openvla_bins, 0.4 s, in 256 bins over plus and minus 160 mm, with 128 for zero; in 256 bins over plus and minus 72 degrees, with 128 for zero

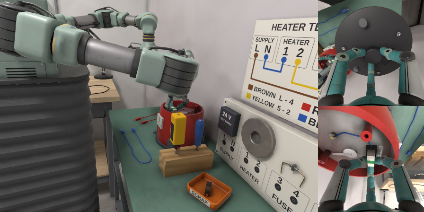R 63 9 885, -12 75 66, -97 -24 9, 14, tips 0 -15 146, 12 9 144, -13 6 147. L -59 -184 1027, -5 93 35, -55 -32 77, 36, tips 0 32 145, 19 -11 146, -21 -12 145. Base. Camera 481, 5 -93 -35

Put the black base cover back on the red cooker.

128 129 128 128 128 128 36 128 119 131 134 135 130 120 132 132 128 128 128 128 128 128 39 128 128 128 128 129 127 127 127 129 128 128 128
